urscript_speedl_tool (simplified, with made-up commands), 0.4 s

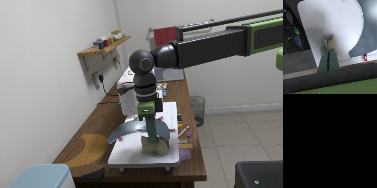R -17 378 573, 0 100 0, 14 0 99, 3. Camera 1253, -5 35 93, 99 15 0

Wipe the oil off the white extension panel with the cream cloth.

speedl(in_tool([0.000, 0.000, 0.061, 0.00, 0.00, 0.00]), a=5)
rq_move(242)
